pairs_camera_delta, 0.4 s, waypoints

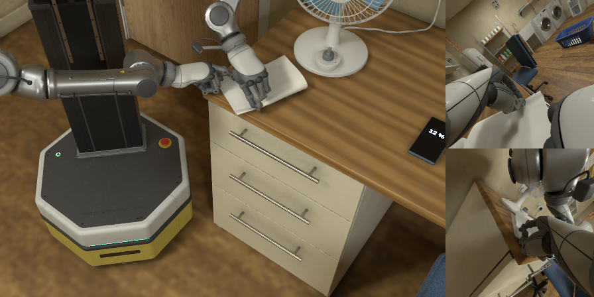R -24 -154 1466, 45 51 73, 87 -43 -23, 0, tips 27 85 102, 31 119 131, 5 44 70, -11 41 64. L 81 -118 1388, 23 75 62, -50 -45 74, 0, tips 19 -53 132, 17 -72 134, 7 -47 77, -11 -44 69. Camera 1764, -1 -64 -77

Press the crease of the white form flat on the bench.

R: position x=-1 y=+3 z=+2 rotation rx=-0.3 ry=-0.4 rz=+0.2 thumb thumb_x=-1 thumb_y=-4 thumb_z=+4 index index_x=+1 index_y=-2 index_z=+1 middle middle_x=+0 middle_y=-1 middle_z=+0 ring ring_x=+0 ring_y=+0 ring_z=+0 | L: position x=+0 y=+0 z=+0 grip=+1 thumb thumb_x=-1 thumb_y=+4 thumb_z=+2 index index_x=-1 index_y=+1 index_z=+1 middle middle_x=+0 middle_y=+0 middle_z=+4 ring ring_x=+0 ring_y=+0 ring_z=+3
